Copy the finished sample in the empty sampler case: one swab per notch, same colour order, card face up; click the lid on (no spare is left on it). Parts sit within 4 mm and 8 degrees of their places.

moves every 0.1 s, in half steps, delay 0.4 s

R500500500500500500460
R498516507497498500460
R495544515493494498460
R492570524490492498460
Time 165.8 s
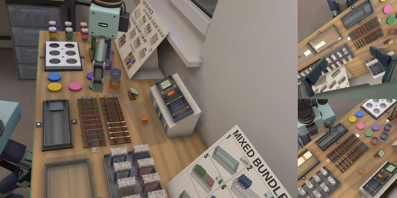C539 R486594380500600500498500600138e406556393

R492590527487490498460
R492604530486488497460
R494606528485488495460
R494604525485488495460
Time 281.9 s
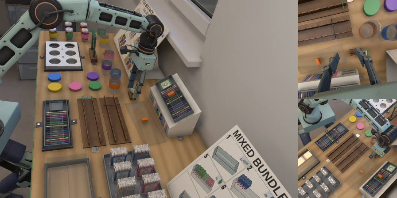C539 R514659456489599495463500593060e437580431

R497502514
hold
hold
hold
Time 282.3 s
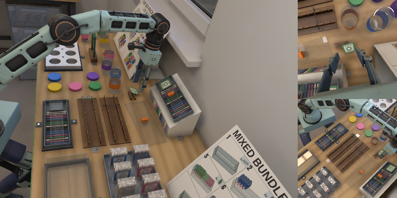C539 R519662470487599494461501592060e447596437

R500524500503500497494
R497546500504500496500e480482508
R494540500
R497522500
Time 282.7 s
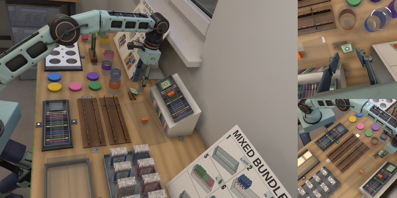C539 R518662471488599495462500592060e447596438

hold
R500502500
R500500500500500500487
hold
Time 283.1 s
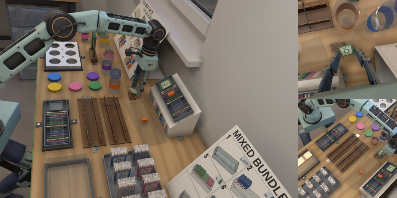C539 R518669472489599497462499592054e444594439

hold
hold
R500498500
R500484500500500500496
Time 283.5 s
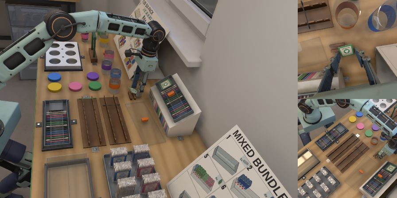C539 R518670471489599497462499592050e444594439

R499470499501500499500
R497468494503502492500
R496474490506504483500
R492482483509506475500
R488492473511508468500
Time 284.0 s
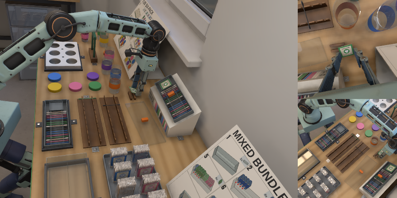C539 R518669471489599497462499592044e444594439

R487498469511508465500
R488498470511508468500
R489500477509506472500
R492500486508504479500
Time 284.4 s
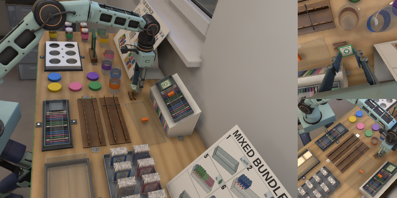C539 R517664469501600501464499593044e435582436

R497502494503502489500
R500500497
hold
R500500500
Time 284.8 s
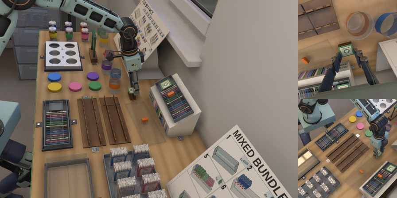C539 R514663463526596509469500595044e418567428

R500504500
R501516501
R501528501500502500500
R503526500
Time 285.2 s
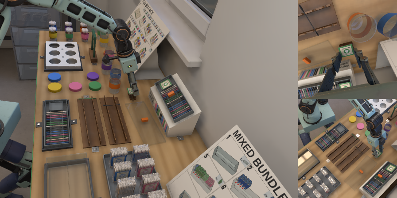C539 R514663462531595510470500595044e415565426

R500514500500500500510
R500506500500500500506
hold
hold
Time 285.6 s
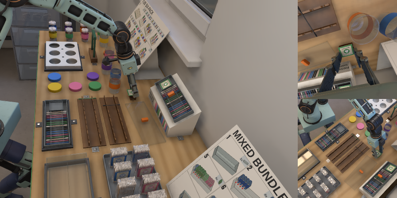C539 R514667462531595510471500596044e416566427

R500498500
R500488500
R500478500500498500506
R501482499497490500500
R500492497496480501500
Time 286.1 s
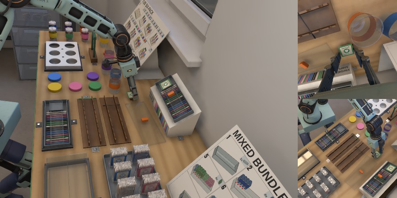C539 R514668462531595510471500596050e417567428

R502498496494472503500
R502496496493466504500
R502496496493462504500
R502496496493462504500
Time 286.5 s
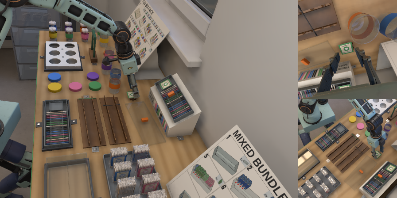C539 R514665462531595510469500595056e416566426

R502496496493464504500
R502498496493464504500
R502498496491462503500
R502498496490464504500e514508503
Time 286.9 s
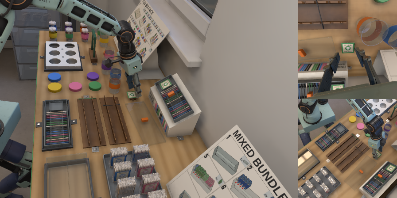C539 R514665461525596512445504584056e419566424

R500496497493464504500
R500496497493464504500
R502496496493464504500
R501496499491462505500
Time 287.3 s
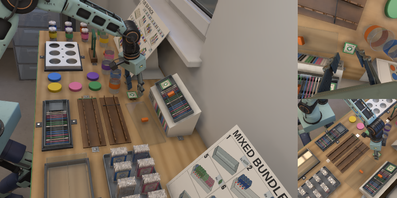C539 R514664460519597513424506564056e423567422

R500496497493462504500
R499498499493464504500
R497498500491464503500
R498500504491464503500
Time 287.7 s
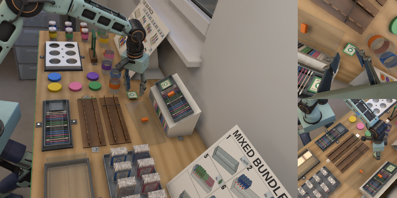C539 R515663460512599511409507540056e427569422

R498502504493464504500
R498502504491464505500
R497500506493464504500
R498502507493466504500
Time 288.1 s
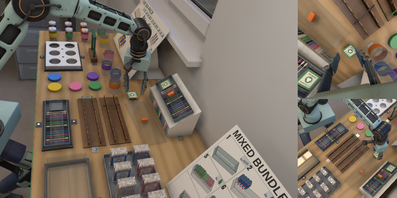C539 R515662459507599508401505516056e430571422

R500502503494476503500
R500502503496486501500
R500500500500492500500
hold
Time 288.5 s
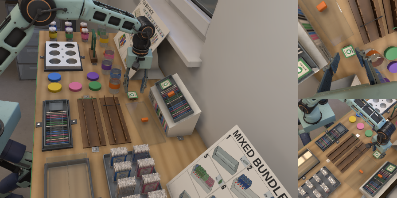C539 R514662461501600503401502484056e434574423

R500500500500500500500
hold
R499504501500500500497
R496520504500502500500
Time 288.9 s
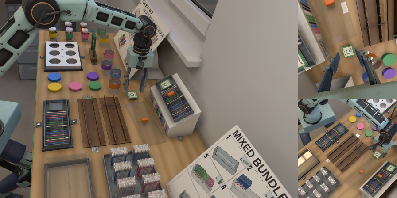C539 R514663461500600500404500470056e436576424

R494536508
R497532508e500508514
R500520503
hold
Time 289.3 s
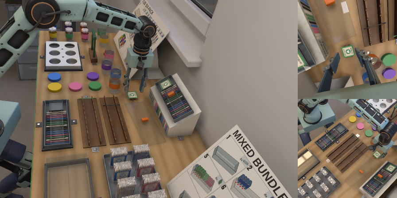C539 R514663461500600500405500470055e436576424

hold
R499500499500500500487
hold
hold
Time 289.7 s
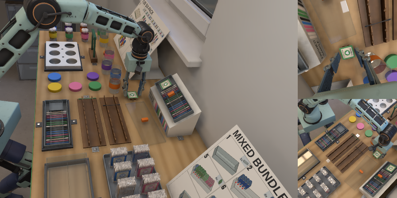C539 R513669463500600500404500471053e436577426

hold
hold
Re509498486
Re516498471
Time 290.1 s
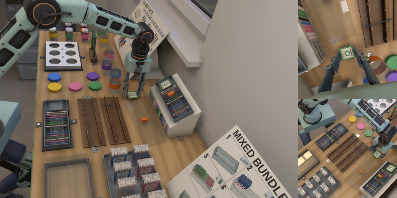C539 R513670463500600500404500471049e436577426

Re521500464
Re522502462
R500502500500500500500e522504465
Re522506465
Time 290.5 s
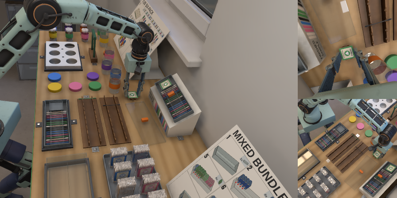C539 R513669463500600500404500471044e437577425

Re522508465
Re525510465
Re526514464
Re526516464
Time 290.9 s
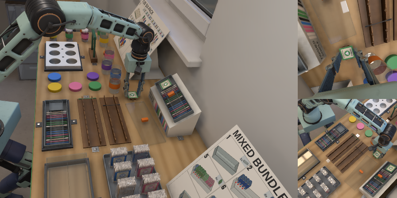C539 R513670462500600500404500471044e441577417

Re528518465
Re528522465
Re529524467
Re529528467
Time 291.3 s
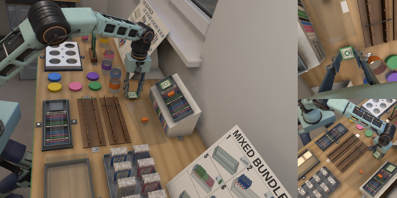C539 R513670462500600500404500471044e446579409

Re531532468
Re532536470
Re530538471
R499500501e530540474
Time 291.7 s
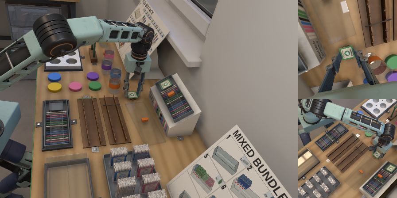C539 R513669463500600500404500471044e452584402

R499486501e517524486
R500472497e500500497
R489468480e486480483
R477470458e477468458
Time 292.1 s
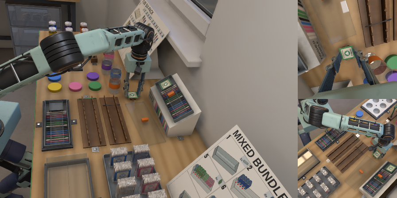C539 R513669463500600500404500471044e458591395

R453474442e463458438
R425478436e447448426
R410486440e437446430
R402494447e434450439
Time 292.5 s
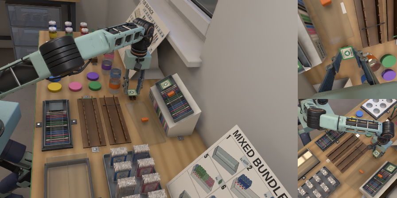C539 R511664459500600500404500471044e459592391

R401500454e433456447
R396502458e429460454
R395504462e429466457
R395506465e430472459
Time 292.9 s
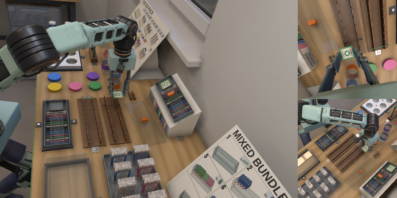C539 R495660447501600501404501471044e447581376

R395510465e435480460
R395512468e440490457
R397510471
R402510475
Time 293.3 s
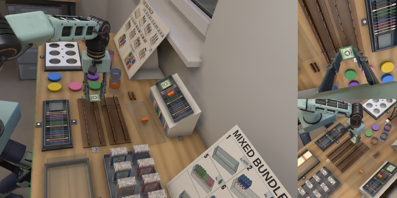C539 R472661438501600500404501471044e431571365

R427508481
R449506487
R475502494
hold
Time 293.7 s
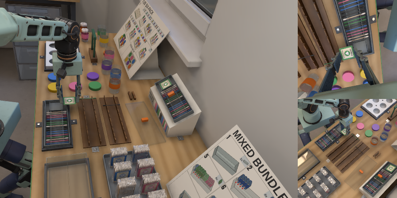C539 R449663431502600500404502471044e416568355

hold
hold
R500512503
R498522504
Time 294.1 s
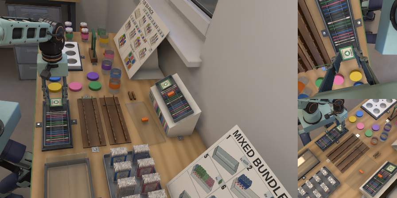C539 R440664428500600500404500471044e412570349

R497520503
R499512501500500500510
R500504500500500500504
hold
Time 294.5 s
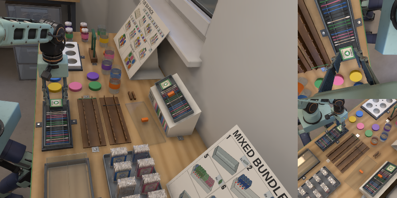C539 R440666429500600500404500471044e412570350

hold
R500498500
R500482500
R500464500500500500482
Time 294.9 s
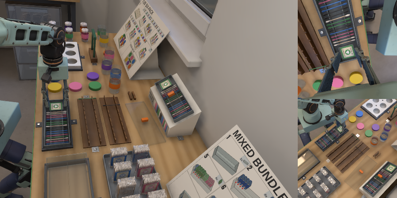C539 R440668429500600500404500471048e413569351

R511460500500508500500
R525466501500520500500
R545480498499530501500
R564492497500534500500
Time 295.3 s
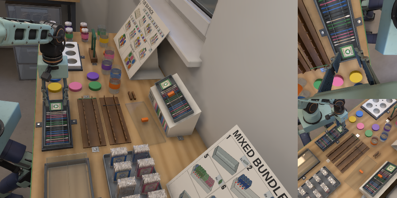C539 R440665429500600500404500471046e413569350

R578498498500536500500
R584498495499538499500
R585500497499538499500
R585500497500538497500
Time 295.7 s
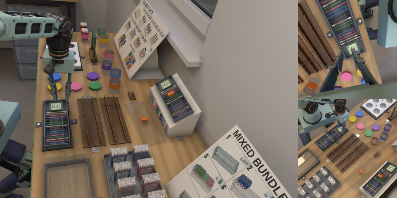C539 R445659429500600500401500484030e411568351

R586500498500538497500
R586500498500538497500
R586500498500538497500
R585500497500536497500
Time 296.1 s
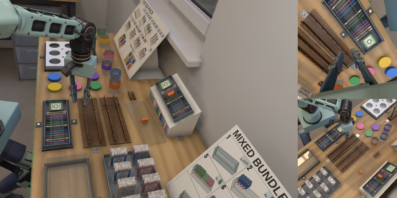C539 R465659428499600500401499516030e413565361

R585500497500536497500
R585500497500538497500e555528511
R585500497501538499500
R585500497501538499500
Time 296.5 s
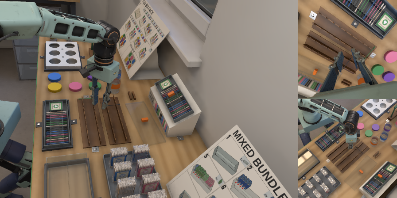C539 R484659427499600500410499544030e422565368

R584500498500536497500
R584500498499536499500
R579502496499538499500
R572502498500536497500
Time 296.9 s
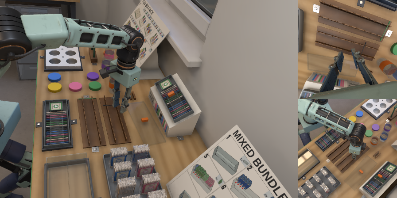C539 R503659425499600500427499568030e435572371

R552508497500530497500e532530514
R531514498500524497500
R516510499500514497500
R504502502
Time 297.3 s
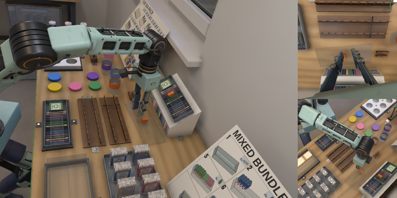C539 R521659425499600500449499586030e447580377

hold
hold
R503524497500500500494
R504546496
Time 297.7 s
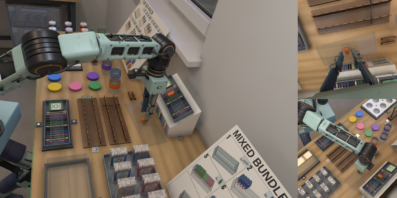C539 R527661424500600500462500592030e452585380

R503542497
R501522499
R500508500
hold
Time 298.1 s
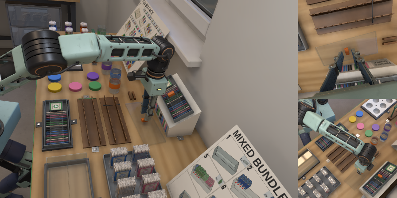C539 R527664424500600500462500592028e452585380

hold
R500500500500500500476
hold
hold
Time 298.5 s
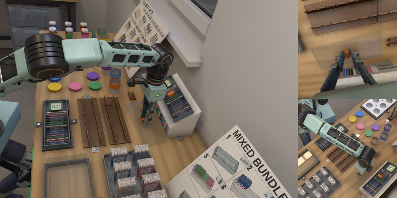C539 R528669424500600500462500592024e453586379

hold
hold
hold
hold
Re493490515
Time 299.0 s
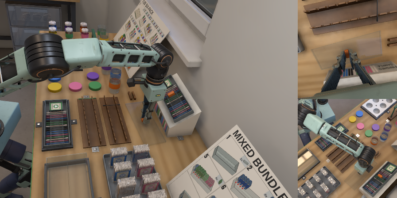C539 R528669424500600500462500592013e453586379

Re486478532
Re485474539
Re483476541
Re483480541
Re485484542
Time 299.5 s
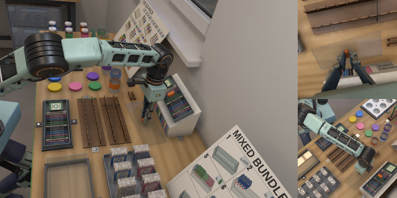C539 R528669424500600500462500592013e453586381

Re486486541
Re486488541
Re488490542
Re489492541
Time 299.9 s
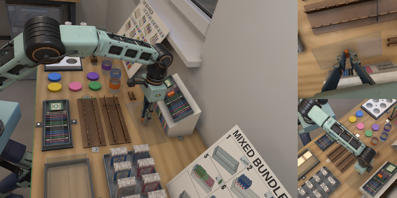C539 R528669424500600500462500592013e449581389

Re491494539
Re489498541
Re489500541
R500500500e492500541
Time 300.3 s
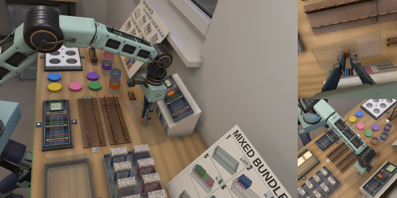C539 R528669424500600500462500592013e446578398

Re492502541
Re492506541
Re492508541
R500498500e493508539
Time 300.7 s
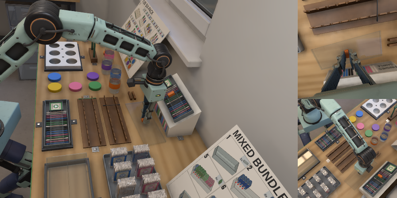C539 R528669424500600500462500592013e444577407

R500482500e492502524
R500462500
R489458497500502500500
R472466494
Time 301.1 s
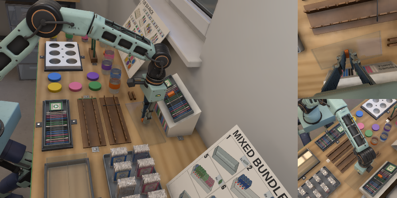C539 R528669424500600500462500592013e442578416

R448474489500502500500
R425480485
R409488482499502501500
R401494481499504501500
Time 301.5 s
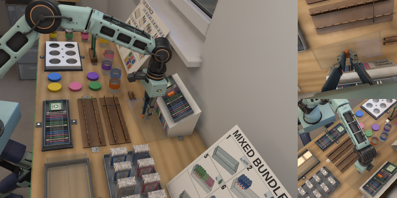C539 R527663423500600500462500593013e440577418

R400498479500504503500
R399498480
R399500480500502503500
R400500479499504501500
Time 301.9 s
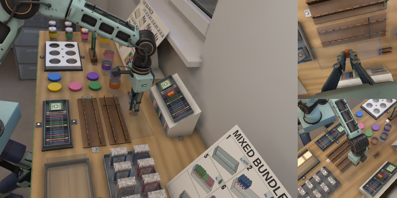C539 R514658421501600500463500593013e426566414

R400500479
R399498480500502503500
R401498481500504503500
R399500480
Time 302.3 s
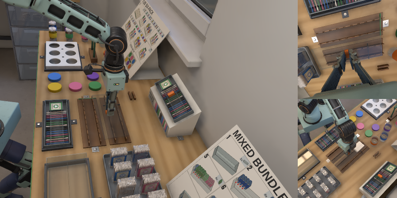C539 R492658417501600500465500594013e407557405

R403504482500502503500
R411506482500504503500e435510438
R435510487e456510454
R461514491500502503500
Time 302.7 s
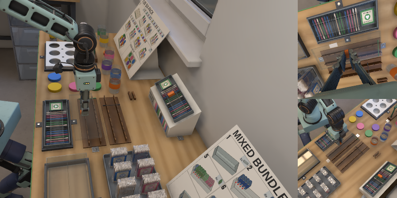C539 R467658412501600500468500595013e388554391

R482510495
hold
hold
R501500501
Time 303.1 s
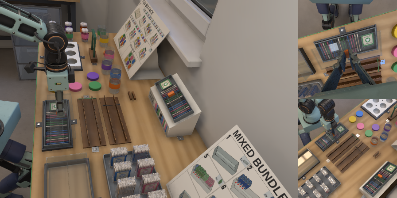C539 R448660409501600500470500595013e373556377

hold
R500506500
R500512497
R500514497
